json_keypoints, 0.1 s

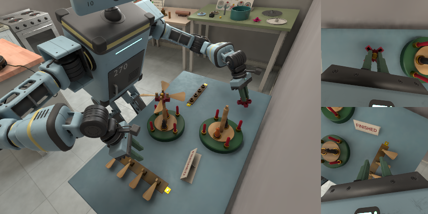R 455 -319 182, 32 27 -91, 64 -77 0, 30. L 658 259 87, 46 -11 -88, -23 -97 0, 15. Base. Camera 740 -487 700, -48 53 -70, 80 59 -10
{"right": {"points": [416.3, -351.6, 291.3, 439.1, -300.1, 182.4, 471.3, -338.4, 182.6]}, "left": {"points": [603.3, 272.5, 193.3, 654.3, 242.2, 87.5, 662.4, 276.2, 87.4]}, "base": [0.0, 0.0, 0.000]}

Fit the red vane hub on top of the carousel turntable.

{"right": {"points": [416.3, -351.8, 291.2, 439.1, -300.3, 182.3, 471.3, -338.6, 182.4]}, "left": {"points": [601.9, 247.0, 238.8, 650.6, 218.2, 132.5, 657.6, 237.0, 132.5]}}
